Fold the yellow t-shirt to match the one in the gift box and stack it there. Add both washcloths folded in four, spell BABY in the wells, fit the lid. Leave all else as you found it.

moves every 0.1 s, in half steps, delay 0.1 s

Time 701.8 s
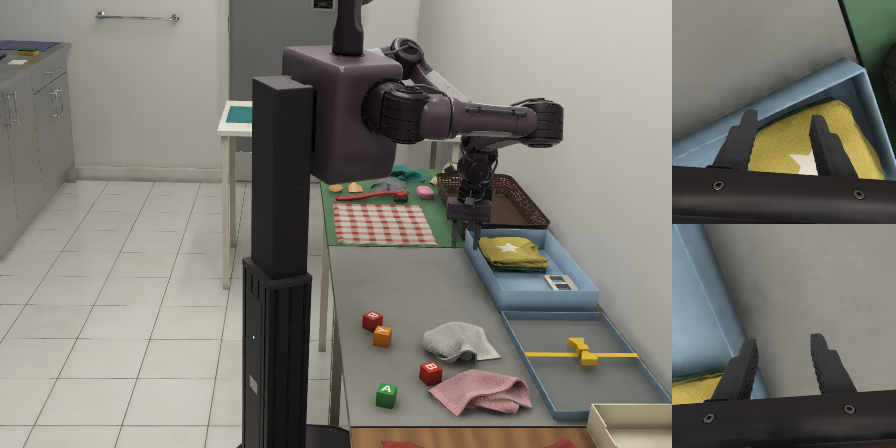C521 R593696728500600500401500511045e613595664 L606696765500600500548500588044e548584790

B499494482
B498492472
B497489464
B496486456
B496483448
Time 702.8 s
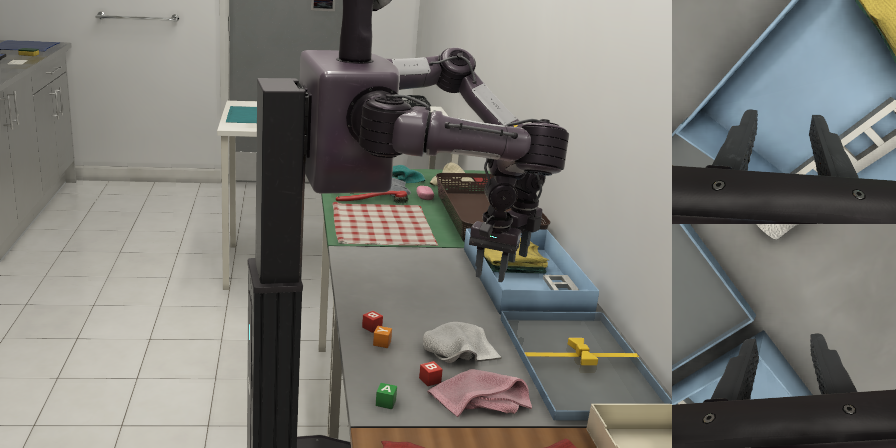C521 R601696678500600500410500544045e600595615 L626696708500600500575500567044e578584755

B492475421
L497498501 B492474419
B492474419
B493475421
B493476424
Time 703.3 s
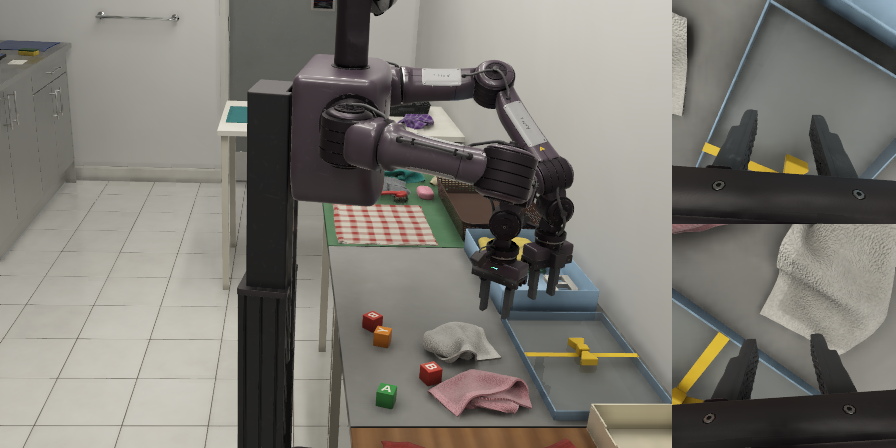C521 R592696628500600501430500571045e567595566 L625696649500600500592500538044e597584705

B493477427
B493478431
B494480436
B495482443
B496484450
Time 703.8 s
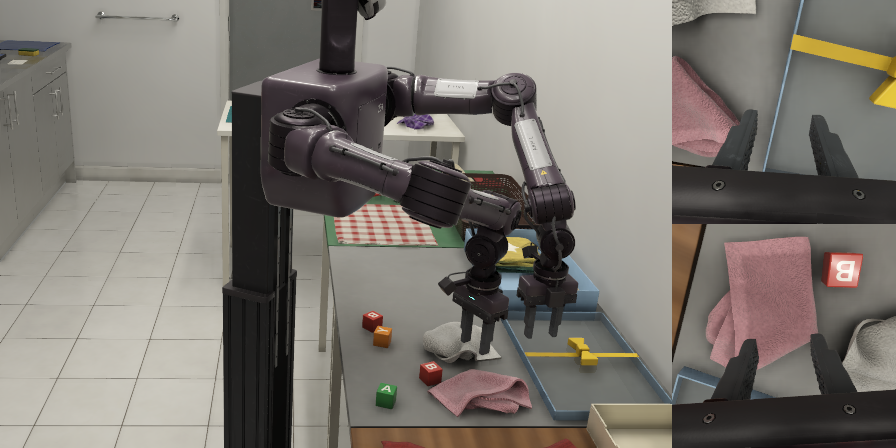C521 R576696596500600501448500585045e541595544 L613696609500600500599500516044e599584674

B497487458
B497490466
B498492475
B499495484
B500498493
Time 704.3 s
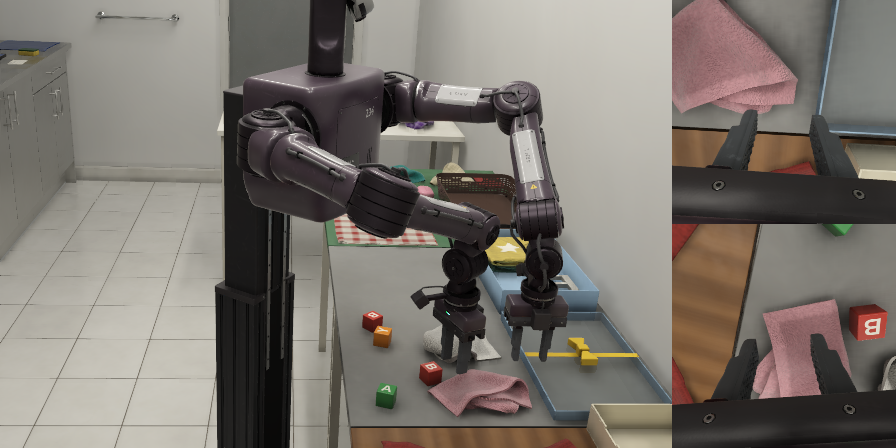C521 R564696580500600500460500592045e519595532 L602696588500600500600500502044e596584652

hold
hold
hold
hold
hold
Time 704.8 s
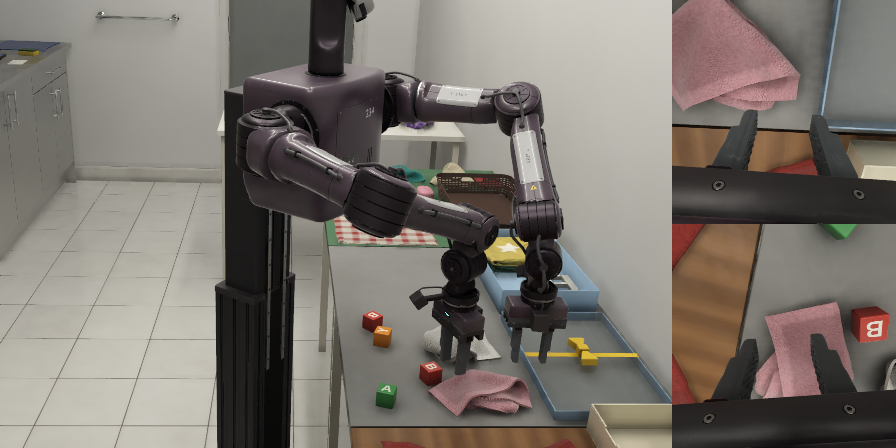C521 R564696580500600500461500592045e518595531 L602696587500600500600500502044e596584650

hold
hold
hold
R504512502502496501496 L499512502499500502496
R508526501504490502493 L502526501500502506492
R508530501504488502500 L502530501500502506500e499534493
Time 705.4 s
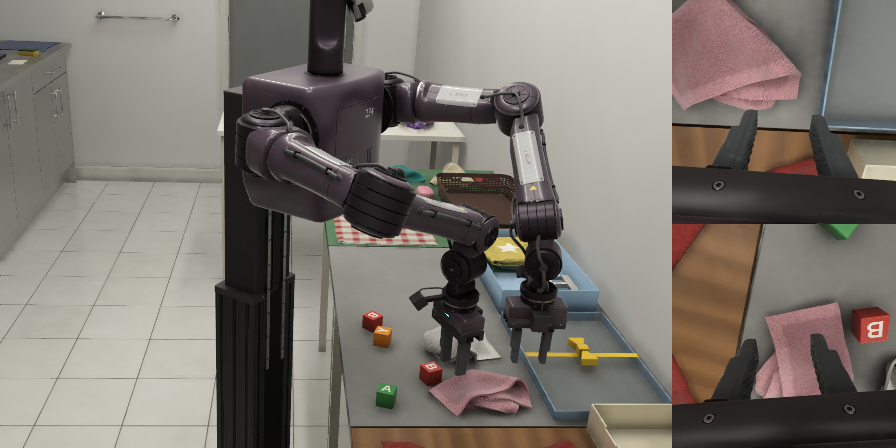C521 R564698580500600501459499591045e518597532 L602698587499600500600501501044e596586649

R510530502504490502500 L503530499500500506490e497534490
R511530500503490503500 L502530501500500506500e496534490
R510528502503488503492 L502528501500502506496e495538491
R508528501504488502500 L502528501500502506500
R508530501504490502500 L502530501500502506500
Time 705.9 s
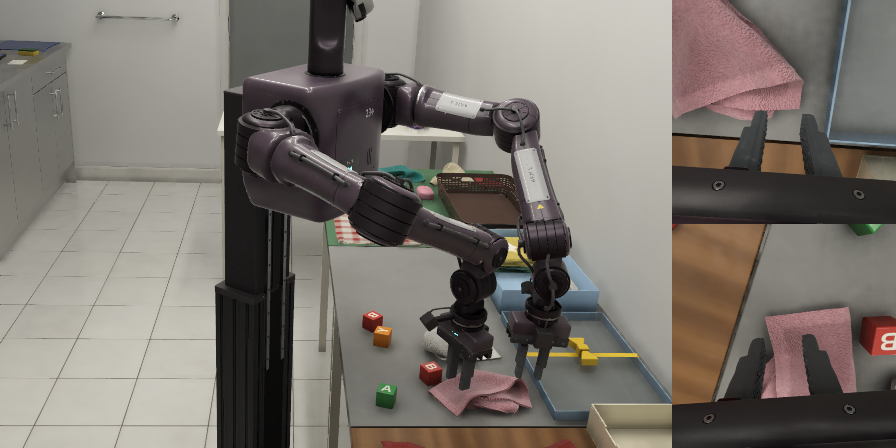C521 R567706580497600504450495586030e521600535 L603706587493600500600507500028e595593648

R504528500 L500528500
R500526500 L497524501
R497524501 L497524503e492532493
R497524501 L499524502e490534492
R499524502 L499526502e489530491
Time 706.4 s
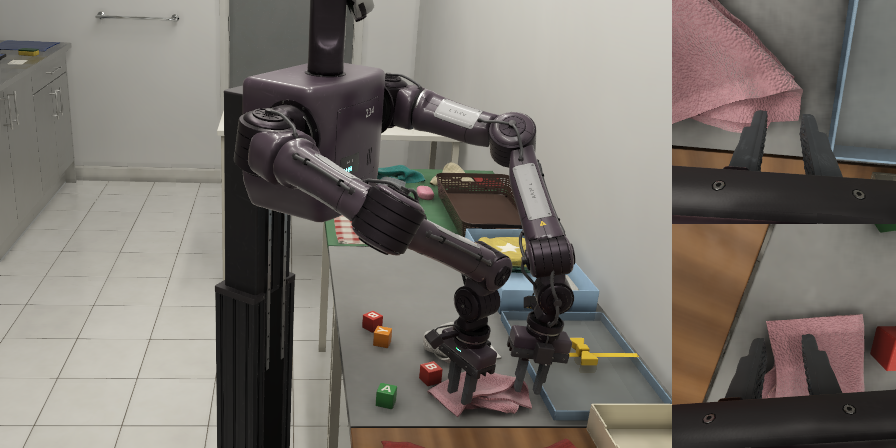C521 R568714579496600506446493584030e522604537 L603714586490599500599510499028e594600646

R499522502 L497522501
R497514501 L497514503
R497504501 L499502502
hold
hold
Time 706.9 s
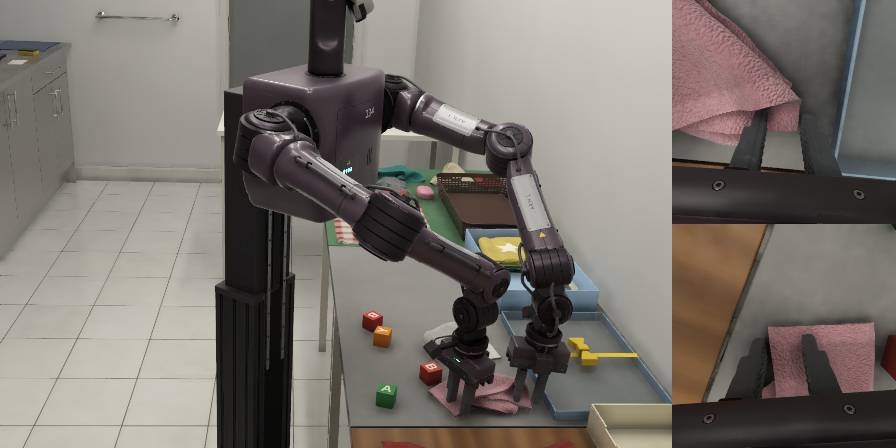C521 R568719580496600506446493584030e523607538 L603719586490599500599510499028e592605646

hold
hold
L498498504
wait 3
R497500501 L498500504
R497502501 L498502504
R497504501 L497504501
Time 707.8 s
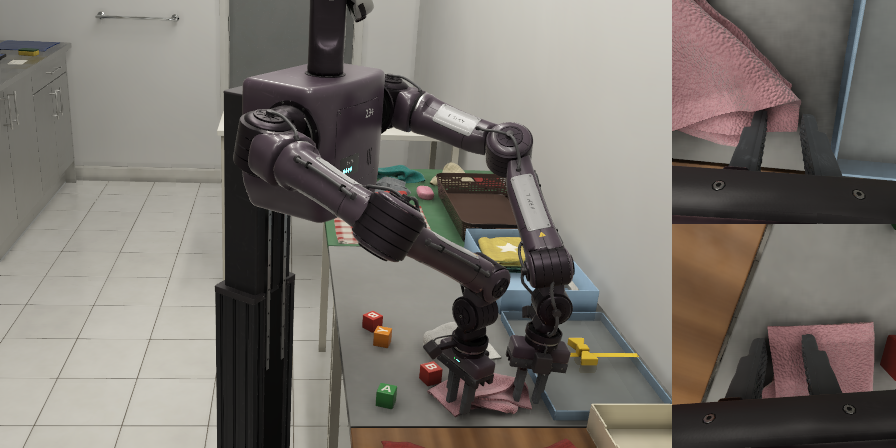C521 R568719580496600506446493584030e523607538 L604719587490599500599510499028e592605646

R499504502 L497504501
R499504502 L497504503
R497504501 L497502503
R497504503 L497502501
L499504502
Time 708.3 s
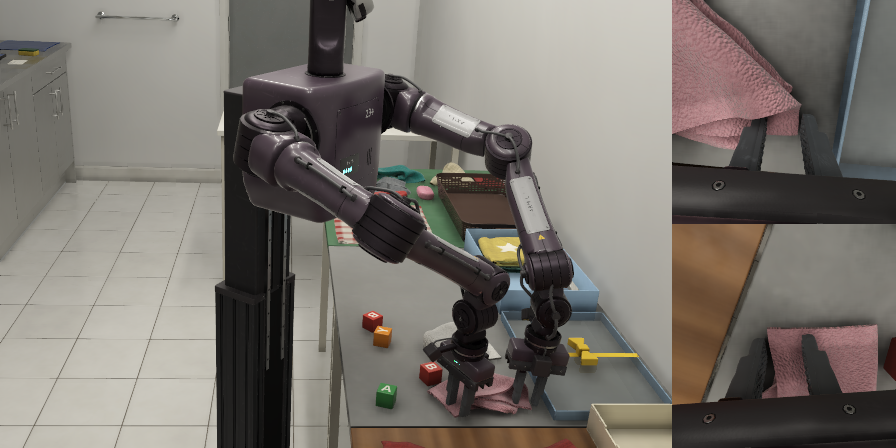C521 R568720580496600506446493584030e523608539 L603720587490599500599510499028e592606645

R499502502
R499504502 L497502501
hold
hold
R497502501 L497502503
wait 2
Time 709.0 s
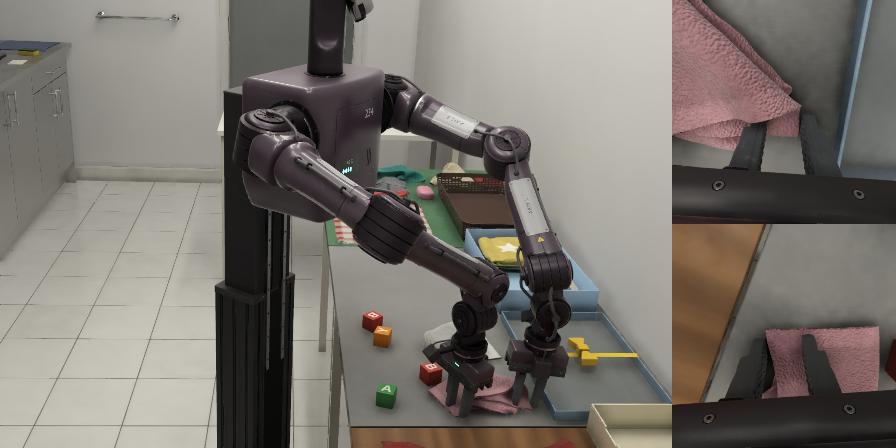C521 R568721580496600506446493584030e523609539 L603721587490599500599510499028e592606645

R497502501 L497502501
R497504501500500500496 L497504501500500500496
hold
hold
hold
hold
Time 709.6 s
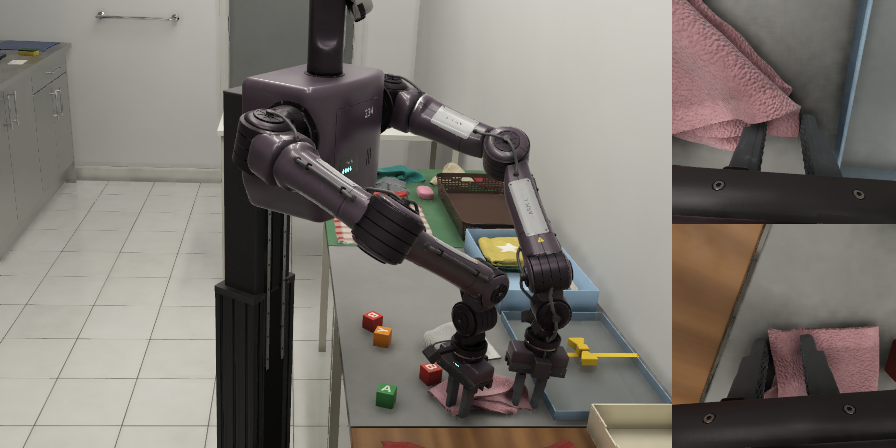C521 R568721580496600506446493584026e523609539 L603721587490599500599510499026e591607645

L498504504
R498504499498500499496 L498504504500500500496
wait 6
R498502499
hold
R498504499
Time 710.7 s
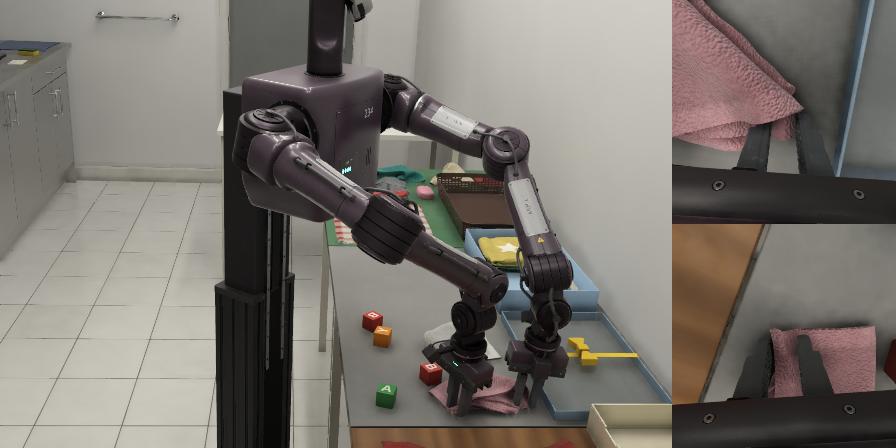C521 R568721580496600506446493584022e523609539 L603721587489599500599511499020e591607645

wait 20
R498506499
R498504499
L499506502
hold
L499504502
hold
hold
hold
hold
hold
hold
hold
hold
hold
hold
hold
hold
hold
hold
hold
R498506499500500500495 L498506504501500498496
hold
R498504499 L499504502501500498496
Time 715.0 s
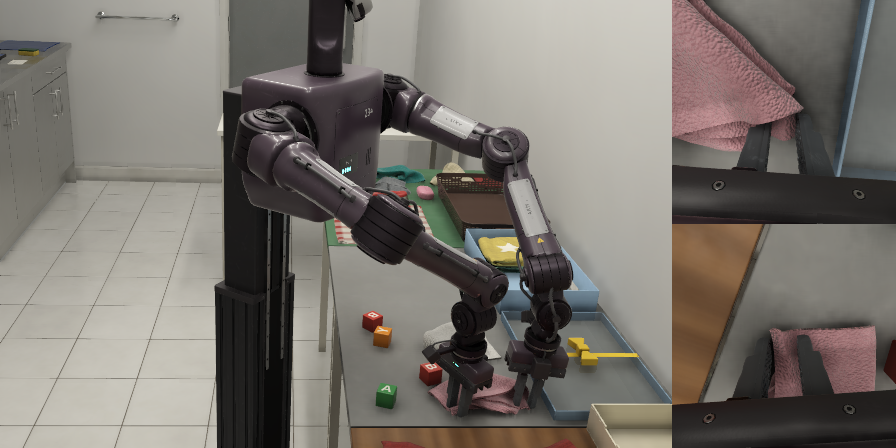C521 R568721580496600506446493584022e523609539 L603721587489599500599511499020e591607644

R499504497
L501506503498500499497
hold
R499504497497500501496 L500504504501500498497
hold
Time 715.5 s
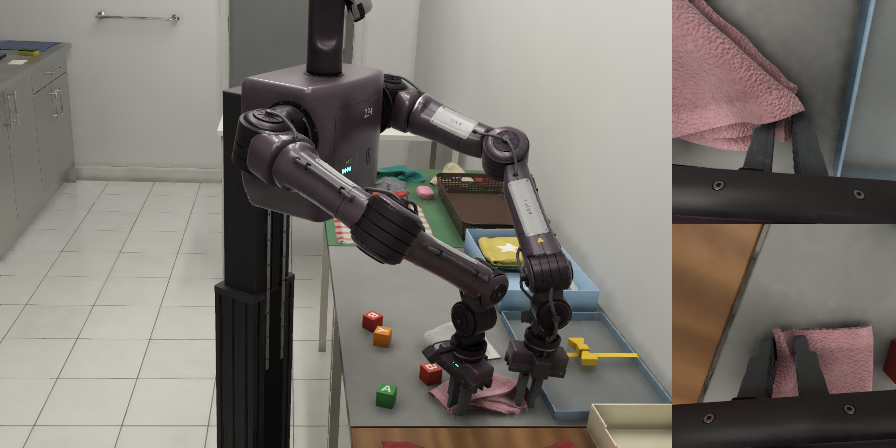C521 R568721580496600507446492584014e522609539 L603721587489599499599511499011e591607645

hold
hold
R498506499498502499496 L500506504500500500497
R498504499
hold
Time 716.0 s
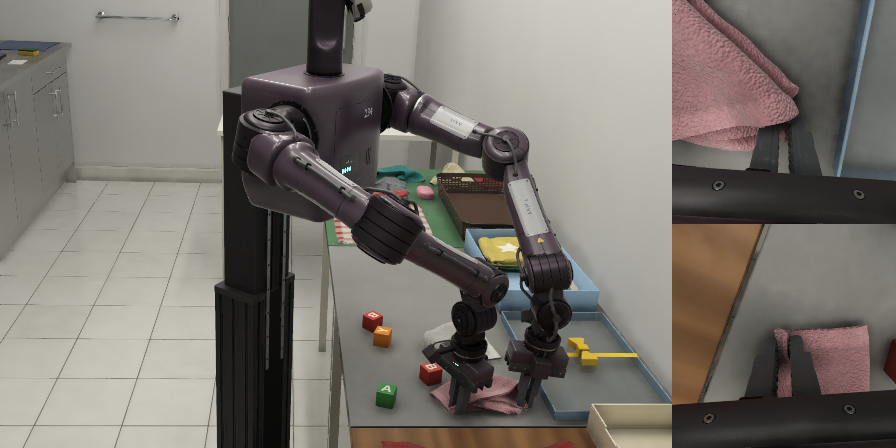C521 R568721580496600506446493584010e523609539 L603721587489599500599511499007e591607644

hold
R498506499500500500497 L501506503501500498497
hold
R499504497 L498506504
hold
hold
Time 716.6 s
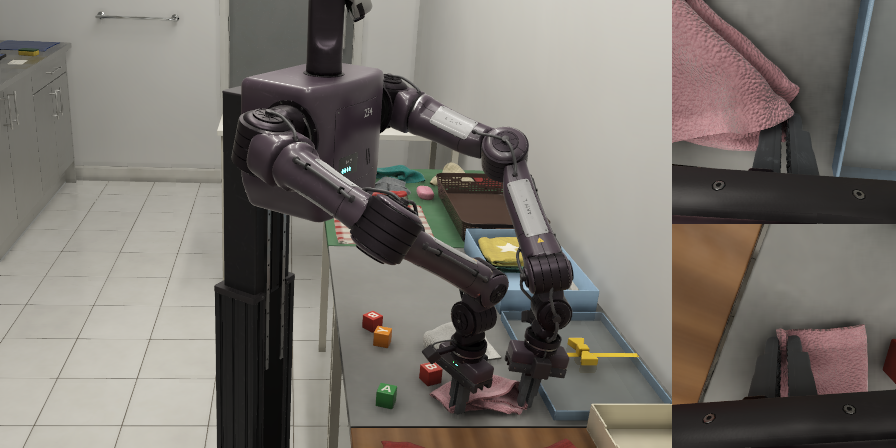C521 R568721580496600507446492584006e522609539 L603721587489599500599511499004e591607644

R498504499498500499490 L498506504501500498490
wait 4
R499506497
hold
hold
R499498497496500500500 L501496507499492497500
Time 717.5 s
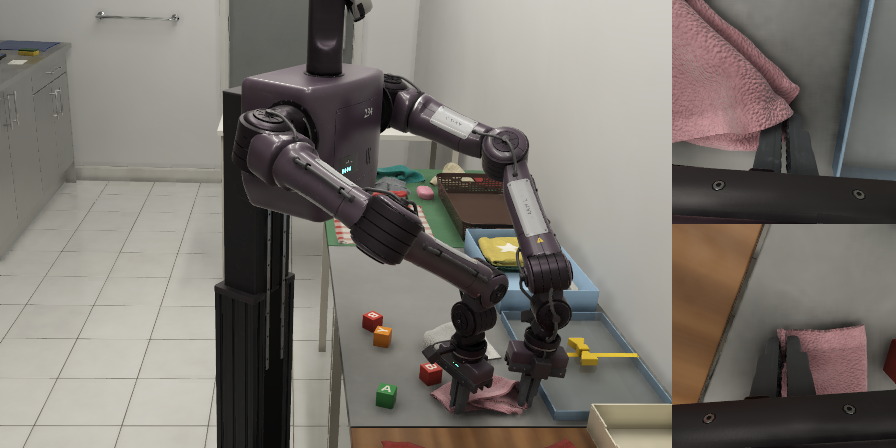C521 R568721580497600507446493584005e522609539 L603721587489599500599511499004e591607644

R497490497 L503486508500486496500
R499484497496500498500 L503480510502484494500
R496482498496500498500 L501476509502482494500
R494480498494500498500 L501474509500482496500
R496478498 L503474510500482496500
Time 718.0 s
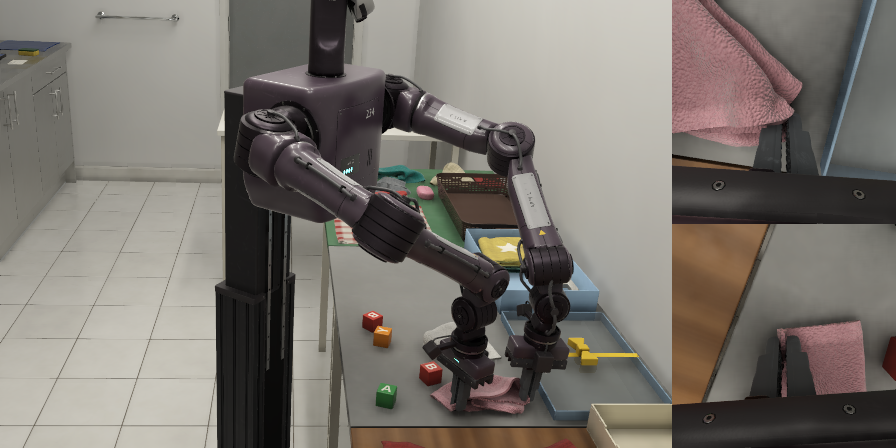C521 R568718579497600504446495584005e522607538 L604717588493600500599507513004e595603649

R498476499496500498500 L503472510502476496500
R498472499498498499500 L499470513502468496500
R499468497498498499500 L498470514502466496500
R499468497498498499500 L500470515501466498500
R496470498496496498500 L501470513501466498500
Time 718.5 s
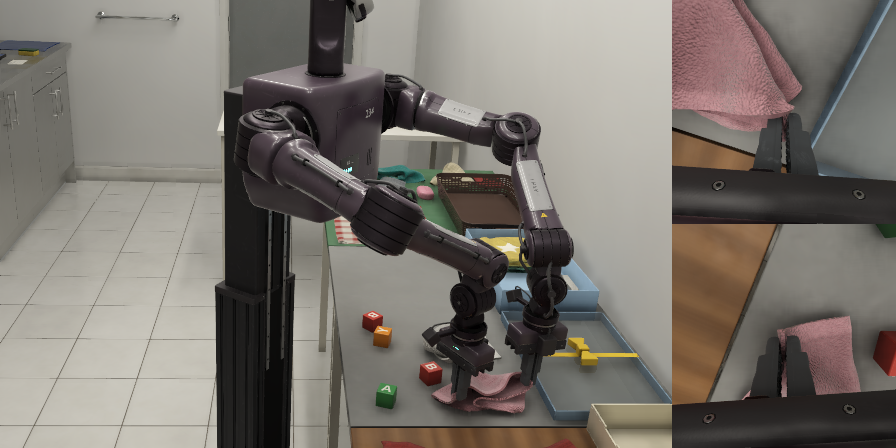C521 R568711579498600502445498584005e521604536 L605710591497600499594503535004e598600654

R496470498 L501470513502466496500
R496468498498498499500e498480495 L498470514502466496500
R496468498498498499500e498478495 L498470514501466498500
R499470497499496497500e498476495 L499470513501466498500
R497470497498496499500e496480494 L501470513501464498500
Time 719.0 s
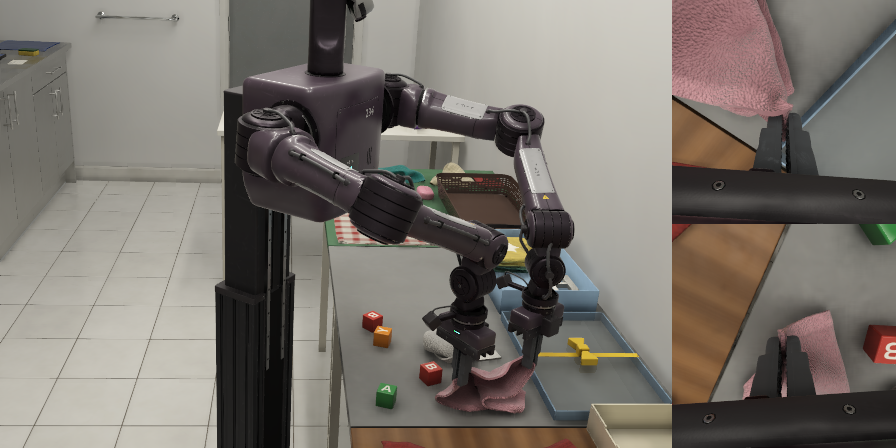C521 R568703578499600500443500582005e520598534 L605702594499600499578501563004e600598660

R496468498498496499500 L498470514503466499500
R498470499498494499500 L494472515502468501500
R498470499500494500500 L494472515500466500500
R496470498500494500500 L494472515500466500500
R496470498500494500500 L492470514500468500500
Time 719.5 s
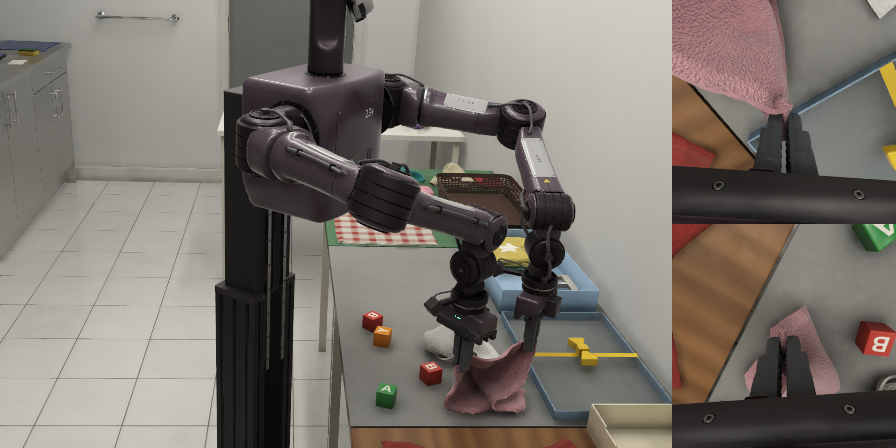C521 R567695577500600499439500580005e519593533 L605694598500600500554500584004e602596666

R496470498500494500500 L494472515500468500500e504478506
R498470499500494500500 L495472513500466500500
R498470499500492500500 L493472512500466500500e502470505
R496472498500492500500 L494472515500468500500
R496470498498494499500 L495470513502468501500e500468504
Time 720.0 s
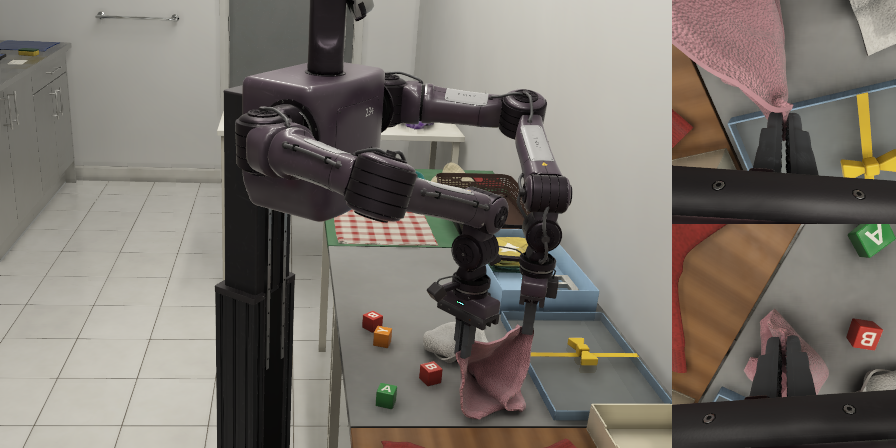C521 R567687577500600499435500576005e518588531 L604687601500600500525500597004e603590670

R496470498498494499500e499470502 L494472515502466501500e498466499
R496470498500494500500e502458505 L495470513501466498500e498474506
R498468499500494500500e498466504 L494472515500466500500e500478511
R497470501500492500500e497480501 L492472514500468500500e498474510
R498468499500492500500e496480500 L489468515500468500500e498478510
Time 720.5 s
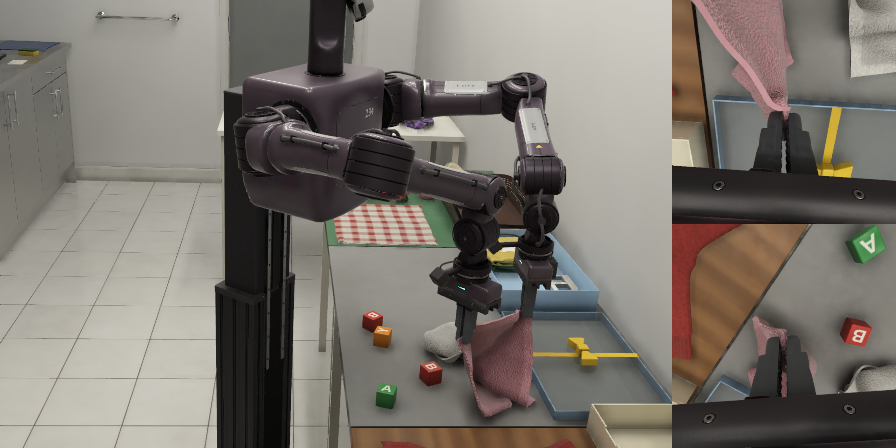C521 R567679576500600499431501572005e517580531 L603679605500600500495500600004e603582673

R499468497500492500500e497470503 L488468514502466501500e498476510
R496468498500492500500e497462507 L486468514502466501500e497472507
R498466499500490500500e497466507 L488466514500468500500e497476512
R498466499500490500500 L485466515500468500500e497476514
R498466499500490500500 L485466515500466500500e494472510
